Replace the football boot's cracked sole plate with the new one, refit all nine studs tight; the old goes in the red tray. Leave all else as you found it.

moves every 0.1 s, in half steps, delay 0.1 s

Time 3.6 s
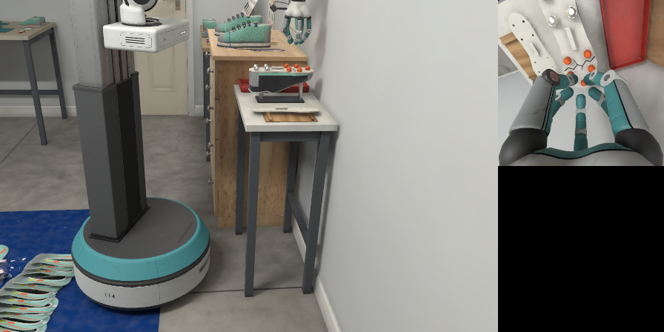C525 R550572705500600500592500539026t500478647i520493646m513517646r487517646l480493646e459462680

R507506484500510500500
R507506484500508498500
R507506486500506498500
R505506488500506500500
R503504492500506500500
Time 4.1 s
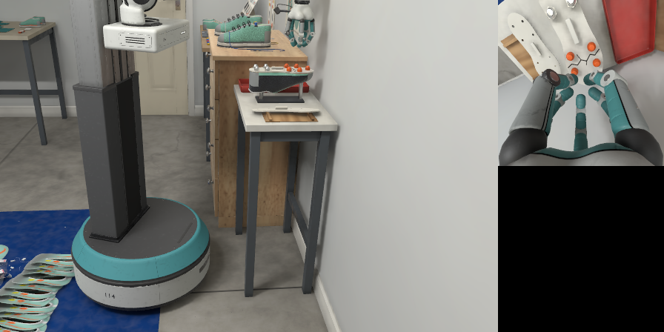C525 R553573702500600500595500531027t500478647i520493646m513517646r487517646l480493646e461464679

R501504492500504500500
hold
R498500496500502500500
R498500496
hold
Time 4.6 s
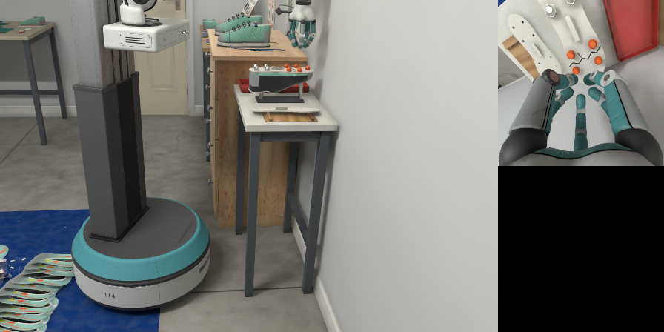C525 R554574701500600500596500528027t500478647i520493646m513517646r487517646l480493646e462465678

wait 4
R494500498
R492500497
hold
R496500498
hold
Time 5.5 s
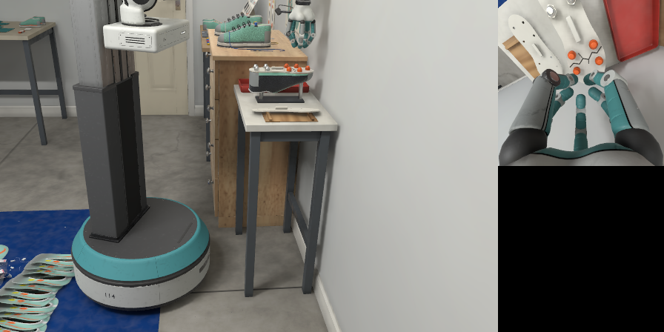C525 R553574700500600500596500528027t500478647i520493646m513517646r487517646l480493646e462465678

R498502498
R504510500
R512522505
R525540512
R535554516500502500500
R539560517
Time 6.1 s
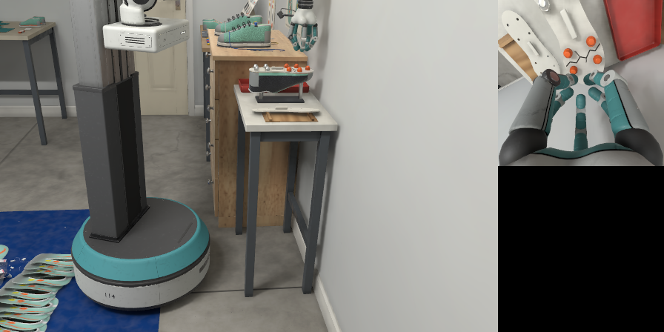C525 R557579702500600500596500528027t500478647i520493646m513517646r487517646l480493646e466469679

R533558512
R518554507
R504546502
R496532498
R496522498
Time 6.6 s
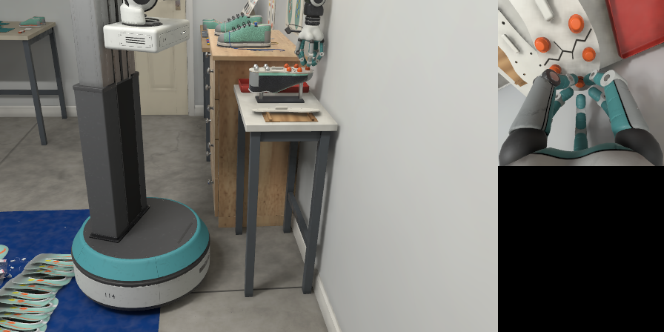C525 R564594705499600500596501527027t500478647i520493646m513517646r487517646l480493646e475482682

R496516498
R496514498
R496508498
hold
hold
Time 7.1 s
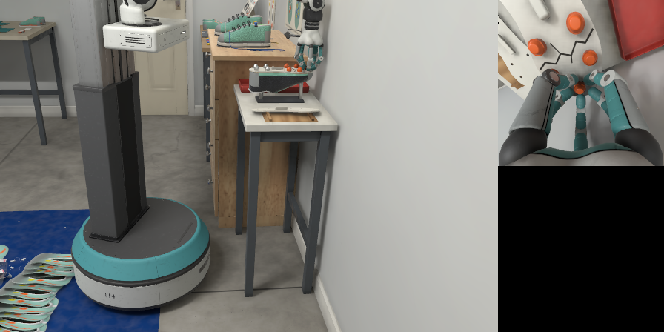C525 R564597705500600500596500527026t500479646i520493646m513517646r487517646l480493646e476483683

R496506498
R494504498t500501500i499500500m499500500r501500500l501500500
Rt500505500i496501500m497497500r503497500l504501500
hold
Rt500505500i496502500m498497500r502496500l504501500
Rt500499500i496502500m498496500r502496500l504501500
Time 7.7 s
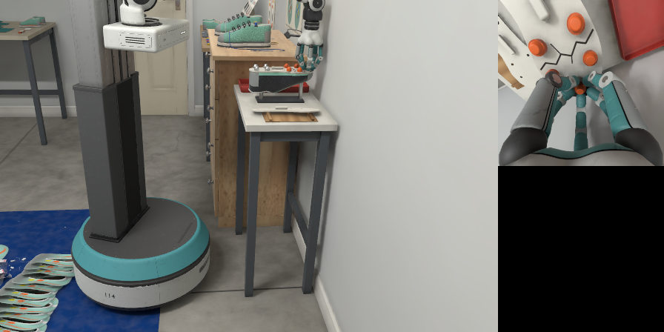C525 R564597705499600500596501527020t500483647i517494646m510515646r490515646l482494647e476483683

Rt500503498i496502497m498496497r503496497l505501497
Rt500508496i491503494m494492494r506492494l510503494
Rt500511494i488504492m492490492r507490492l513505492
hold
Ri489503494
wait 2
R498498500
R498494500
R498490500
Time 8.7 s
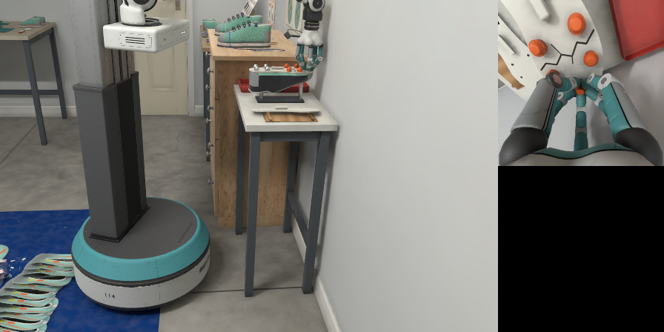C525 R564598705499600499596501527015t500485645i514496645m509512645r491513645l485495645e476483683

R498484500
R498478500
R496480498
Ri489501494m493491494
R496498498
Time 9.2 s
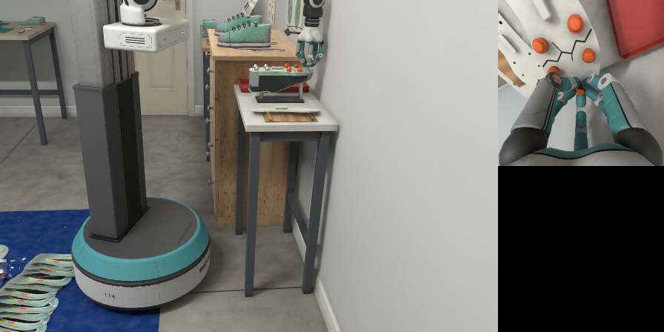C525 R564594705500600500596500527015t500485645i514496645m509512645r491513645l485494645e475481682

hold
hold
R494488494
R493480485500502498500
R490480465500504498500
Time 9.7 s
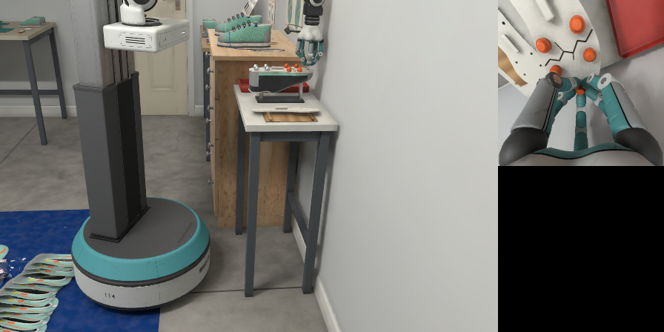C525 R564591704500600500596500527015t500485645i514496645m509512645r491513645l485495645e474480682

R486488441502506500500
R480494414502508500500
R475500396500510500500
R474510390500512500500i490501494m492492494l512506492
R475522392500512500500
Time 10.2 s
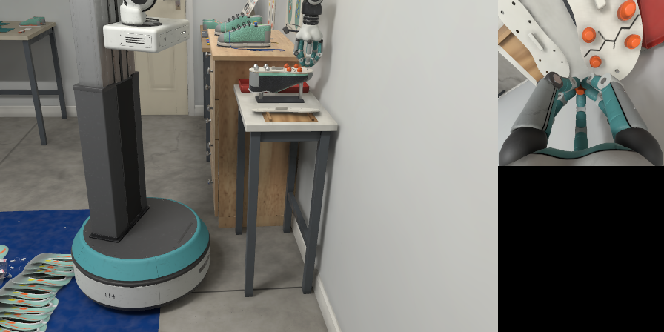C525 R560590684500600500598500520015t500485645i514496645m509512645r491513645l485495645e471474674

R477540398498512502500
R479556404498512502500
R478568408500512500500
R478570410500512498500
R478570412498510500500
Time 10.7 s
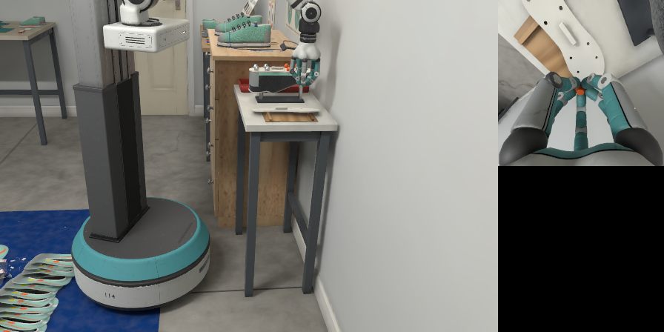C525 R555604657500600501600500508015t500485645i514496645m509512645r492513645l485495645e473476661

R480570416498510500500
R484572437500508498500
R489574459500506498500
R493564481
R496550494
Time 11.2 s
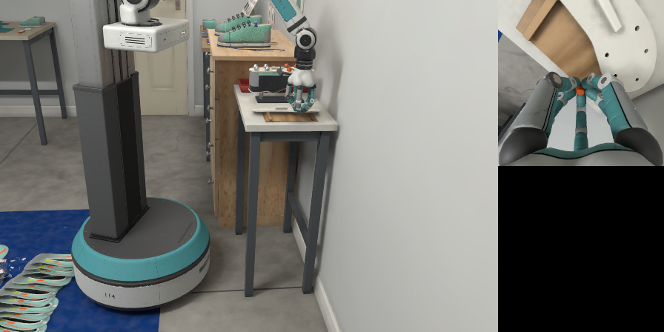C525 R551624641500600500600500501015t500485645i514496645m509512645r492513645l485495645e479486651

R498532498
R496520500t500507497i492501497m494494496r504492496l509503495
Rt500502499i497500499m498498499r501497499l503501499
R498504500t500499500i500500499m500501500r500501500l499500500
Ri500500499
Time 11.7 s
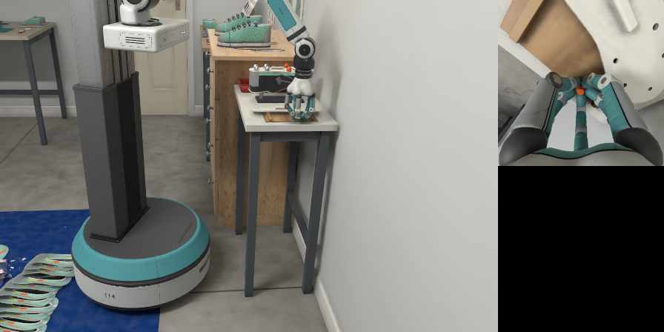C525 R551630640500600500600500501016t500484646i514495645m509513646r491513646l484495646e481491651

Ri501500499m500500499r500500499
Rt500499500i501499500m501500500r499500500l499500500
R496502498t500496500i503498500m502502500r498502500l497499500
Rt500495500m502503499r498503499
Ri502499500l496499499
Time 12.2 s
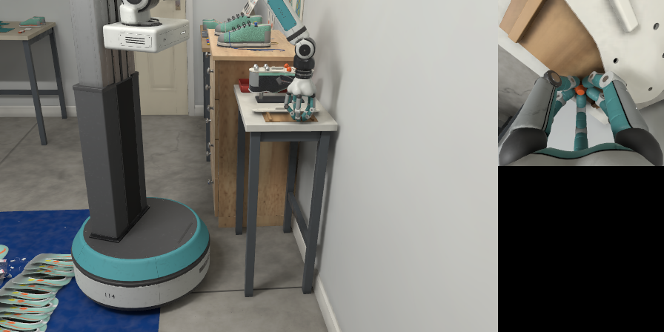C525 R551630640500600500600500501020t500482645i517494645m511514645r490515645l482494645e481492651

Rt500496501m501501500r499501500l497499500
Rl499500500
R498498500l501500501
R498496500
Rt500500501i501500500
R496498498i502500501m500501501r499501501l499500500
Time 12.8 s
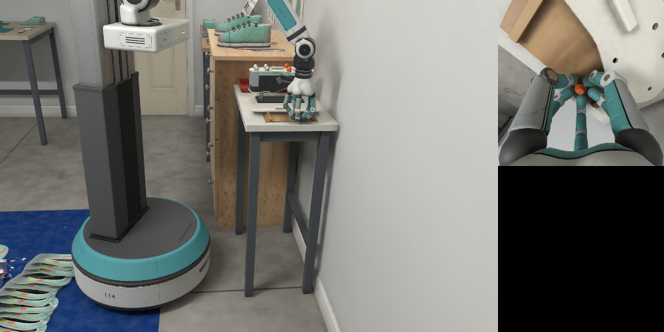C525 R551629641500600500600500501026t500477646i518494645m512516645r488517645l480493646e481491651

Ri503499501m501502501
Rt500499500i503499501m501502501r498501501l498500501
Ri502499501r499501501
R498490500
R498476500
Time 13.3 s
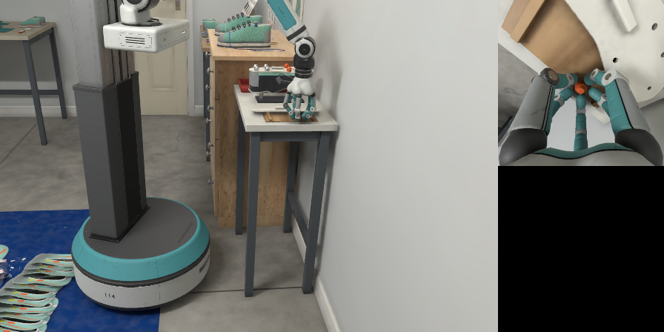C525 R551629640500600500600500501029t500477646i521493646m513518646r487518646l478493646e481491651

R498454504500498500500
R497436512500496500500t500501500i499501500r501499500l502500500
R500426534500488500500m499499499r501498499l502500499
R500426556500480500500t500504498i494502497m496495498r504494497l507502497
R503428570500474500500t500502500i498501500m499499501r501498500l502501500
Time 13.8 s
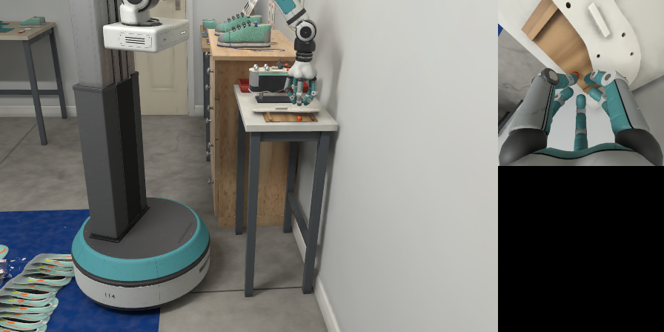C525 R552613646501600500600499507027t500478646i521493646m513518646r488517646l480493646e476482654

R503432576502472502500t500501499i498501499m499499499r501499499l502501499
R505434579502472502500t500505498i494502497m497495497r504495497l506502497
R505434579500472500500t500501501i500500501m500500501r499501501l499499501
R502440582500472500500t500501500i498500500m499498500r501498500l502500500
R502452588502472500500t500504498i494502497m496494497r504495497l506502497
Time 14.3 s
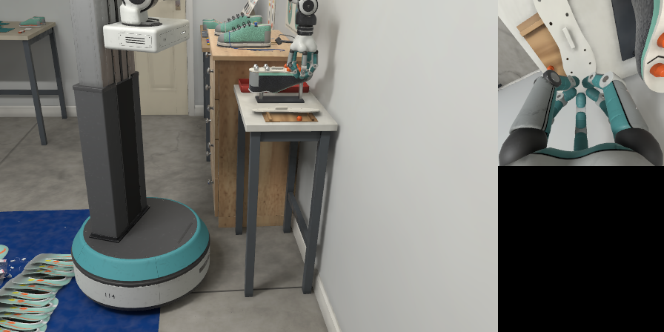C525 R553595668500600499594500533019t500482645i516495645m510514645r490513645l484495645e470471664

R503470594502472500500t500499501i502499501m501502501r498502501l497499501
R505484597500474500500
R504496584500478500500l494498503
R502504564502482500500
R499520538502488500500t500499500r500501501
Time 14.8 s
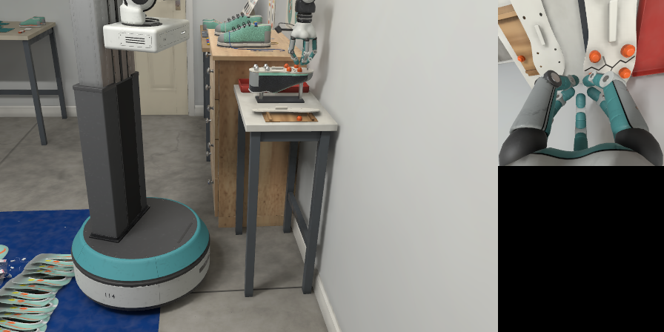C525 R555589692500600499584500555022t500481646i518494646m511516646r488515646l482494646e468470675

R499534518
R498534504500498500500
R496526500
R496518498
R496516498
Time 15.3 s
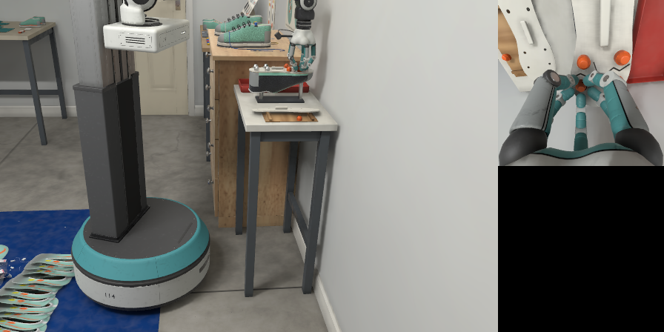C525 R555596696500600500581501558023t500480646i518494646m511516646r488516647l481494646e471474678

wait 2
Rt500501500i499500500m500499500r501499500l501501500
R496504498t500504500i496501500m498497500r503496500l504502500
hold
Rt500504500i496501500m497497500l504501500
Rt500501499i497501498m498498498r502498498l503501498
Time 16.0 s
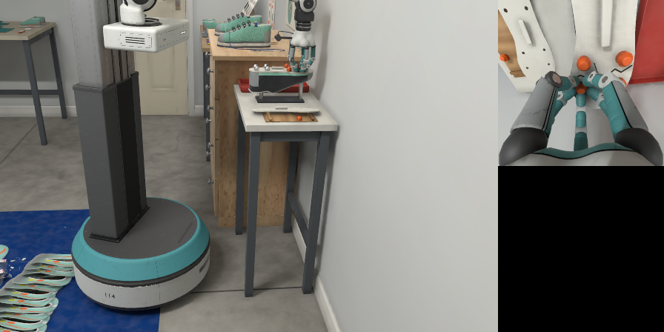C525 R555597696500600500581500558017t500483647i516494647m510514647r490513647l484495647e471475678

Rt500505497i492503495m495494495r505493495l508502495
R496506498t500509494i487505491m493489492r509488491l513504491
Ri487505492
Rl512503493
Rr508490493
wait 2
R496498498
R496494498
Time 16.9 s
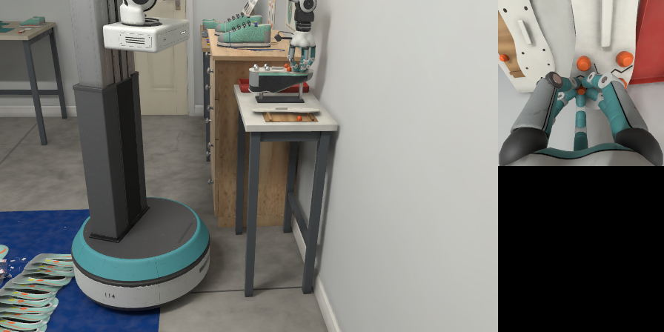C525 R555598696500600500581500558014t500485645i515495645m509512645r491512645l486496645e471475678

R496490498
R496484498
R496480498
R496484498
hold
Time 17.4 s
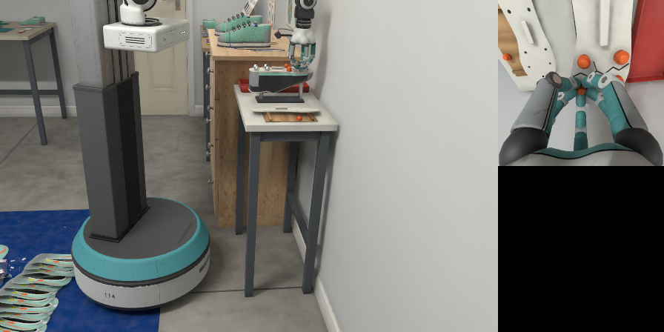C525 R555594696500600500581500558014t500485645i515495645m509512645r491512645l486496645e470474678

R496498500
Rm493490494r509490493
hold
R496498498
R496488494
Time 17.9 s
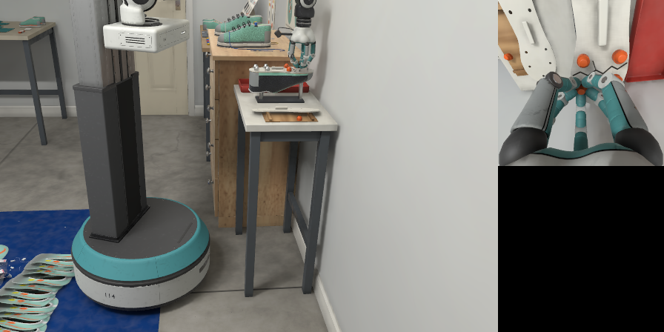C525 R555594697500600500581500558014t500485645i515495645m509512645r491512645l486496645e470473678

R493478485
R483480461500496500500
R475490434500492500500
R466502407502490500500
R461514393502490500500
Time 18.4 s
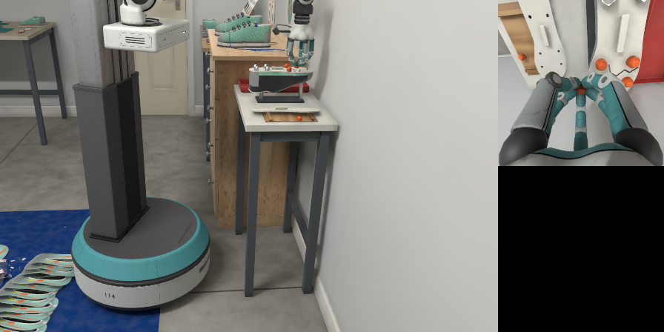C525 R551590686500600500579500561014t500485645i515495645m509512645r491512645l486496645e467469674

R460534391500488500500
R461552397498488500500
R465566403498488500500
R465570405500488500500
R465570405500490500500
